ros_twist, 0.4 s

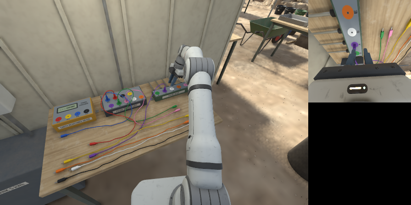R 751 -47 133, -9 30 -95, -95 -30 -1, 24. Base. Camera 4 143 732, 69 -7 -72, -9 -100 0

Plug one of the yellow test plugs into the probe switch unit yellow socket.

twist: {linear: {x: -0.180, y: 0.002, z: 0.026}, angular: {x: -1.00, y: -0.27, z: -0.07}}
gripper: {position: 0.024}
cmd_vel: {linear: {x: 0.000, y: 0.000}, angular: {z: 0.000}}
